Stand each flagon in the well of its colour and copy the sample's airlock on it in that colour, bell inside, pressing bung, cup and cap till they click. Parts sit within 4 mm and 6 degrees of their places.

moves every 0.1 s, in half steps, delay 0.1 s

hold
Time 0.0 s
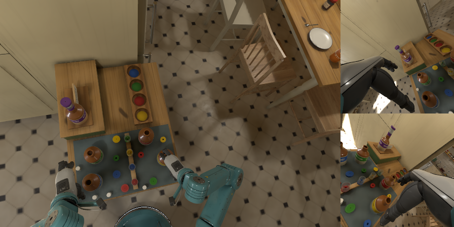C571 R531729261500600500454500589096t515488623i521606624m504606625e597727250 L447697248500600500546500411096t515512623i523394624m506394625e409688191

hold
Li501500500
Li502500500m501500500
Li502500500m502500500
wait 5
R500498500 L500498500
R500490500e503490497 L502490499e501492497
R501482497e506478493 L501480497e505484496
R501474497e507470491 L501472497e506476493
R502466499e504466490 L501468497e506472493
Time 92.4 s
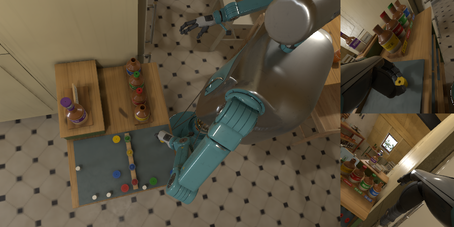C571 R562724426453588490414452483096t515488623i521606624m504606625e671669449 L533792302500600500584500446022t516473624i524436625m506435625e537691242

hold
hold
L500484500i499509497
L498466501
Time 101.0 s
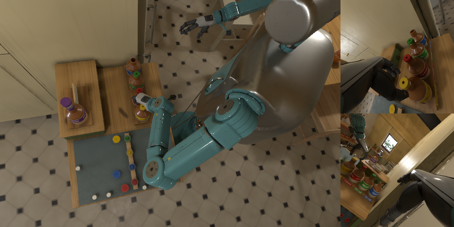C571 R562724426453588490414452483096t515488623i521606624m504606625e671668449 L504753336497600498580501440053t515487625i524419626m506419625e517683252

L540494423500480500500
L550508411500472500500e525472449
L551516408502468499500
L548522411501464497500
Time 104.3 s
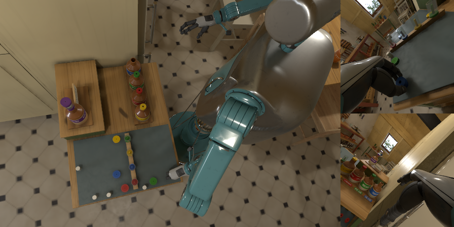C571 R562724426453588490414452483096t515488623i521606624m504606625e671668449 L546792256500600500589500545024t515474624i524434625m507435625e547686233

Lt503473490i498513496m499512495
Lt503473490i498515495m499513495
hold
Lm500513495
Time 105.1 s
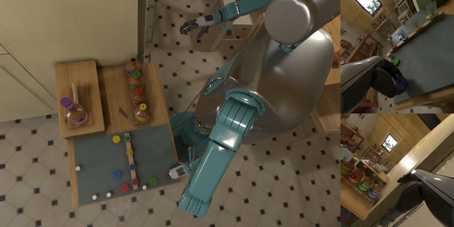C571 R562724426453588490414452483096t515488623i521606624m504606625e671669449 L546789257500600500589499545022t515472624i524434625m506435625e546685232

L482436572500508500500
L475440588500510500500
L473448597500512500500
L470454601500514500500e481524527
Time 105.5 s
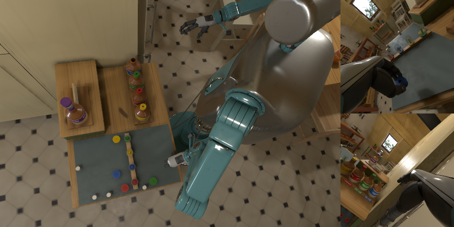C571 R562724426453588490414452483096t515488623i521606624m504606625e671669449 L542776273501600500592499540022t515472624i524434625m506435625e542682231

L468458602500514500500e481530534
L469460603500516500500e483534539
L467464604500518500500
L465466605501518502500
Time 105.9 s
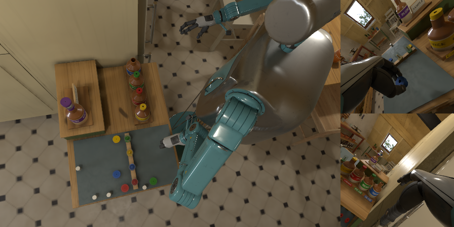C571 R562724426453588490414452483096t515488623i521606624m504606625e671668449 L535766297501600500596499528022t515472624i524434625m506435625e538690240

L464468603501518502500
L464468603502520499500
L462470604502520499500e471530568
L462472604500520500500e469526573
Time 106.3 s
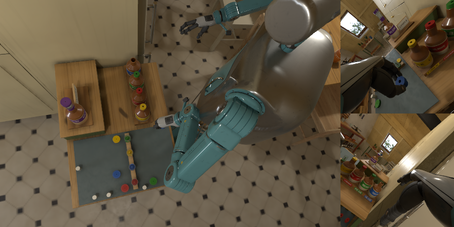C571 R562724426453588491414452483096t515488623i521606624m504606625e671669449 L528760316501600500599499516022t515472624i524434625m506435625e536696249

L460472605500520500500e471522577
L460472605500520500500e473518576
L460474603503520501500e471512577
L458476603503520501500
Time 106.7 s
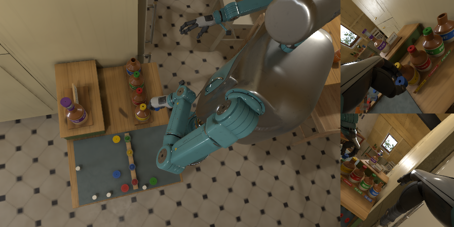C571 R562724426453588490414452483096t515488623i521606624m504606625e671669449 L520754338500600500600500501022t515472624i524434625m506435625e530701265

L456476604502520499500
L456476604500520500500
L455478602500518500500
L455480602502516499500t502474491e475484581
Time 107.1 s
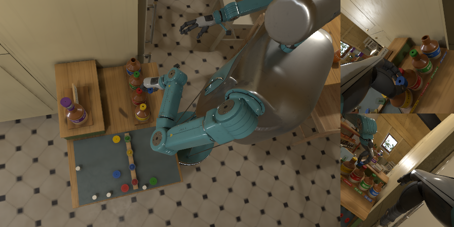C571 R562724426453588491414452483096t515488623i521606624m504606625e671669449 L511750360500600499599499487022t515472624i524434625m506435625e524702282

L455482602503516501500e477478583
L453482601503516501500
L451486602502514499500
L451490602500512500500
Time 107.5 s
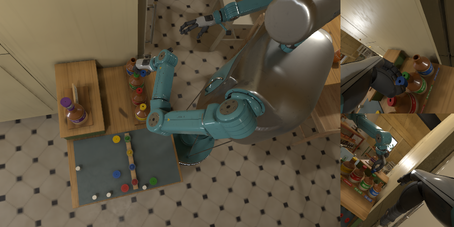C571 R562724426453588491414452483096t515488623i521606624m504606625e671669449 L501746382501600500597499476022t515472624i524434625m506435625e520698300

L451496598501510502500
L454502590503508501500
L463512569503506501500
L476520542
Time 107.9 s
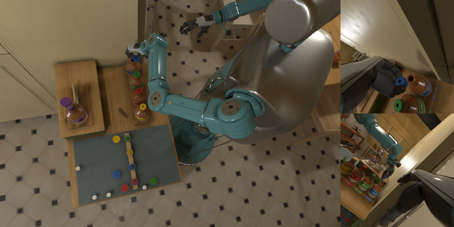C571 R562724426453588491414452483096t515488623i521606624m504606625e671669449 L492746402501600500595499469022t515472624i524434625m506435625e521691319

L489520520
hold
L498504501
hold
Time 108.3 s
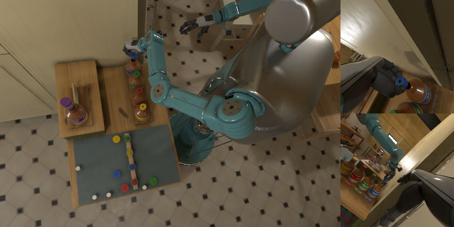C571 R562724426453588490414452483096t515488623i521606624m504606625e671669449 L490749406500600500595500468022t515472624i524434625m506435625e523689326

hold
hold
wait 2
L499514498498500501500
L497528497
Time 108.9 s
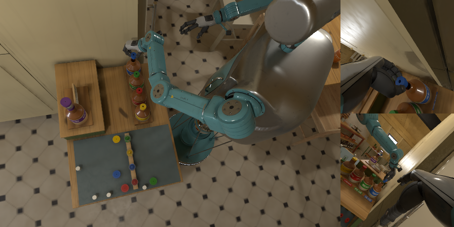C571 R562724426453588490414452483096t515488623i521606624m504606625e671668449 L489749406500600500595500468022t515472624i524434625m506435625e523689326

L498530496
L499524498
L499518498
L500512500501500502500
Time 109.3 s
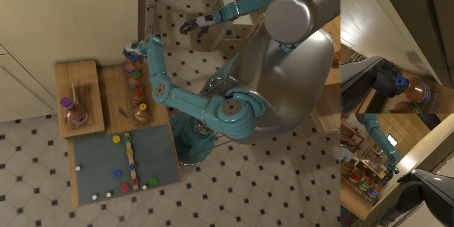C571 R562724426453588490414452483096t515488623i521606624m504606625e671668449 L489755406500600500595500468022t515472624i524434625m506435625e526690327

L500508500
hold
hold
hold
L500498500500516500500e484496487
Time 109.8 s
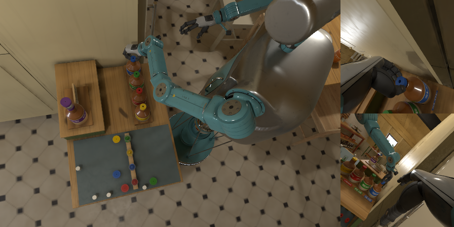C571 R562724426453588490414452483096t515488623i521606624m504606625e671668449 L489756406499600500595501468022t515472624i524434625m506435625e526690328

L500498500500532500500
L499500498500538500500
L500502500499540498500
L500500500499540498500
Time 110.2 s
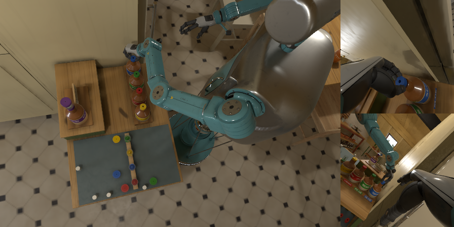C571 R562724426453588490414452483096t515488623i521606624m504606625e671668449 L489756406499600500588501452022t515472624i524434625m506435625e522690323

L498498501500540500500t504474491
L498500501500540500500
L500500500500538500500
L500502500502524499500
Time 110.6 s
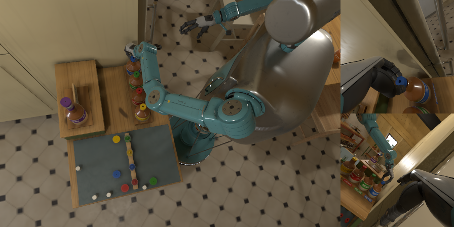C571 R562724426453588490414452483096t515488623i521606624m504606625e671668449 L489756406499600499570500428022t515472624i524435625m506435625e518689319

L500506500502512499500
L500506500
hold
hold
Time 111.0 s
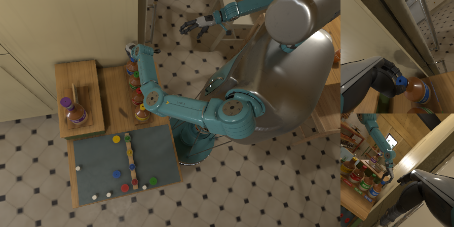C571 R562724426453588490414452483096t515488623i521606624m504606625e671668449 L489756406499600500560501420021t515472624i524435625m506437625e517688317

L502512499
L501518497
L503522497
L503524497
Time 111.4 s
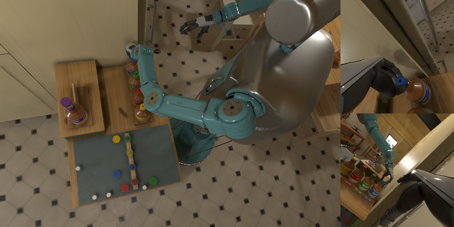C571 R562724426453588491414452483096t515488623i521606624m504606625e671668449 L489757406499600501560502420021t515472624i524435625m506437624e517689317

L505526496
L506528493
L506528493
L505522496
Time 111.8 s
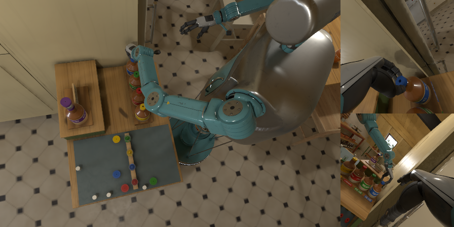C571 R562724426453588491414452483096t515488623i521606624m504606625e671668449 L489758406498600501560502420021t515472624i524435625m506437624e518689317

L504508498
L502496499
L501490502
L501490502
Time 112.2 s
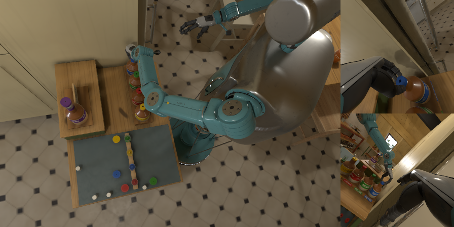C571 R562724426453588490414452483096t515488623i521606624m504606625e671669449 L489758406499600501560501420021t515472624i524435625m506437625e517689317

L501490502
hold
hold
Lt502474490
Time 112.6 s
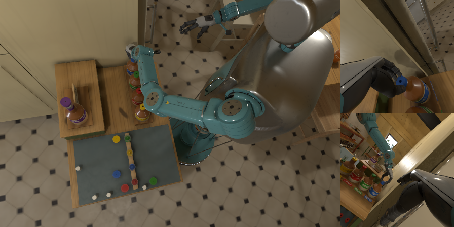C571 R562724426453588490414452483096t515488623i521606624m504606625e671668449 L489757406499600500560501420021t515472624i524434625m506437625e517689317

hold
L500496500t501486496i499507498m500506497
L502502499t501500500i500500501m500501500
L501504497t501501500i500499500m500499500
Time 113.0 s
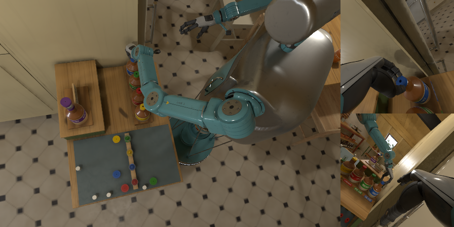C571 R562724426453588490414452483096t515488623i521606624m504606625e671668449 L489757406499600500560501420022t515472624i525434625m506436625e517689317

Lt501501500i500499500m500499500
Lt500501500i500498500m500498500
Lt500502500i500497500m500497500
Lt500506500i500494500m500492500
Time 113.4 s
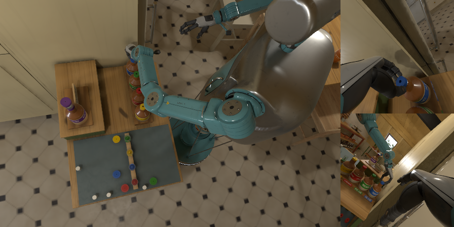C571 R562724426453588490414452483096t515488623i521606624m504606625e671668449 L489758405499600501560501420027t515475624i525432625m506434625e517689317

Li499496500
Lt500503500m500496500
hold
L499502498t500499500
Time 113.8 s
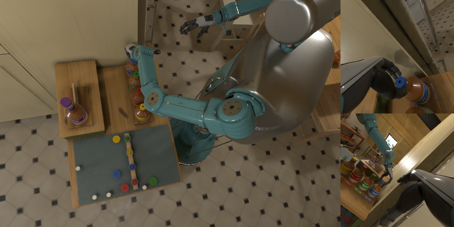C571 R562724426453588490414452483096t515488623i521606624m504606625e671668449 L489758405499600500560501420038t515480624i524428625m506427625e517689317

hold
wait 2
L500484500t500505500i500494500m500494500
L499470498t500510500i500489500m500490500e483488490
L498462486m500491500
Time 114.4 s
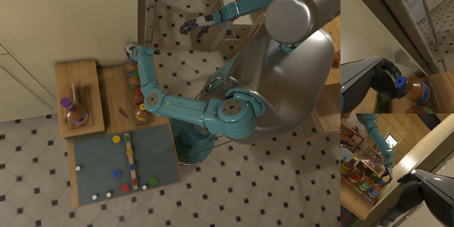C571 R562724426453588490414452483096t515488623i521606624m504606625e671668449 L489757405499600500560501420039t515480624i524426625m506426625e517689316

L499466466497498499500
L499472438499492498500
L497482413500488500500
L496494396500484500500
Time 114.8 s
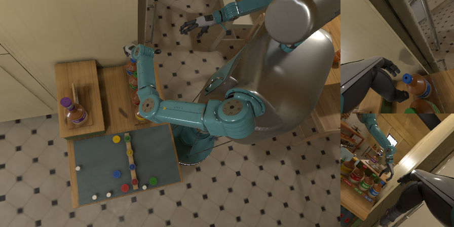C571 R562724426453588490414452483096t515488623i521606624m504606625e671668449 L489750398499600500562500422057t515489624i524417625m506417625e512688308

L496500389499480498500
L496506389499476498500e499502401
L496510389500474500500e503498406
L496514389500474500500
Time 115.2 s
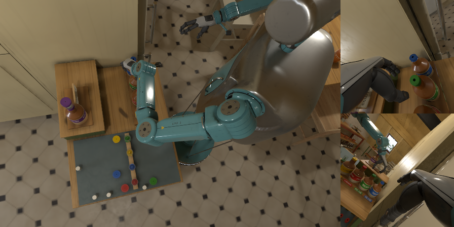C571 R562724426453588490414452483096t515488623i521606624m504606625e671668449 L488749376499600500573501431057t515489624i524417625m506417625e511690286

L495516392499474498500
L495518392497472499500
L495518392497472499500
L497522391500472500500
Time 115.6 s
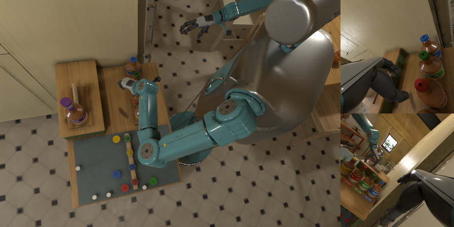C571 R562724426453588490414452483096t515488623i521606624m504606625e671668449 L487752350500600500586500449057t515489624i524417625m506417625e515688263

L497524391500472500500e519474430
L498526393500474500500
L496526394500476500500
L496532396499478498500
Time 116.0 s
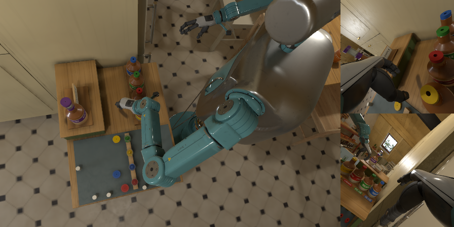C571 R562724426453588490414452483096t515488623i521606624m504606625e671668449 L486757327500600500594500467057t515489624i524417625m506417625e519682249

L497536398499480498500
L497542406498484501500
L497546419498488501500
L498544447
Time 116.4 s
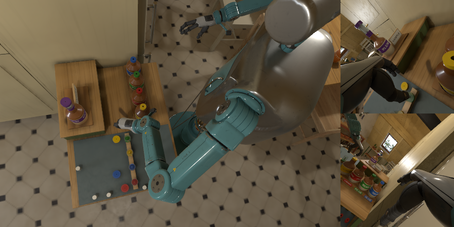C571 R562724426453588490414452483096t515488623i521606624m504606625e671668449 L485765306500600500598500480057t515489624i524417625m506417625e523678240

L498534473500498500500
L500520489
hold
hold
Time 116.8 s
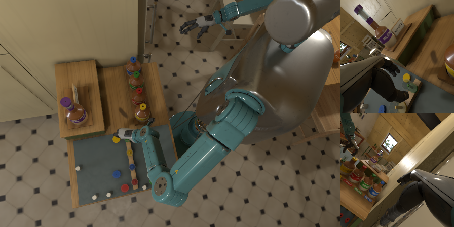C571 R562724426453588490414452483096t515488623i521606624m504606625e671668449 L484771301500600500598500482057t515489624i524417625m506417625e524678240

L501500502
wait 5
L499498503
hold
hold
